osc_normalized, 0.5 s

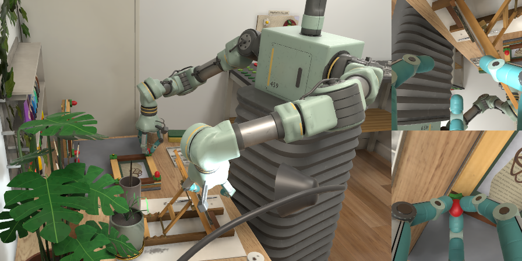R 388 -363 56, 1 0 -100, 94 -34 1, 11, tips 0 -14 145, 11 6 145, -12 6 145. L 505 157 235, -49 -45 -75, 87 -35 -36, 61, tips 0 39 147, 33 -19 146, -33 -19 146. Base. Camera 1058 807 763, -55 -72 -42, -81 58 6

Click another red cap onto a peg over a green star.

[0.000, -0.003, 0.089, 0.000, 0.000, 0.000, 0.76, 0.000, 0.000, 0.000, 0.000, 0.000, 0.000, 0.000, 0.000, 0.000, 0.006, -0.005, -0.003, 0.000, 0.000, 0.000, 0.14, 0.000, 0.000, 0.000, 0.000, 0.000, 0.000, 0.000, 0.000, 0.000, 0.000, 0.000, 0.000]
